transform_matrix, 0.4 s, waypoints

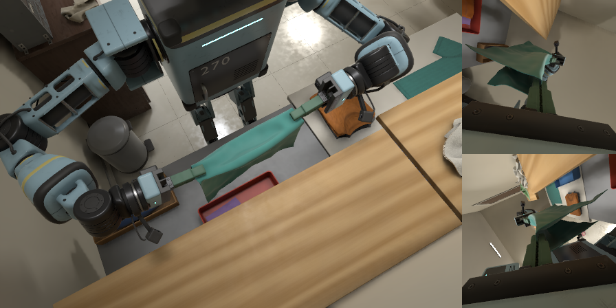R 394 -233 473, 1 98 -22, -16 -21 -96, 2. L 381 19 472, -1 -98 -18, 14 -18 97, 2. Base. Camera 610 -234 1045, -35 13 -93, 47 88 -6
right matrix: 0.987 -0.157 0.011 0.394 -0.045 -0.213 0.976 -0.233 -0.151 -0.964 -0.218 0.473; gripper: 0.002
left matrix: 0.991 0.137 -0.010 0.381 0.016 -0.184 -0.983 0.019 -0.137 0.973 -0.184 0.472; gripper: 0.002
base: 0.000 0.000 0.000

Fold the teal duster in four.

right matrix: 0.962 -0.271 0.031 0.426 -0.101 -0.249 0.963 -0.234 -0.253 -0.930 -0.267 0.470; gripper: 0.003
left matrix: 0.990 0.138 -0.011 0.409 0.020 -0.222 -0.975 0.019 -0.137 0.965 -0.223 0.462; gripper: 0.003
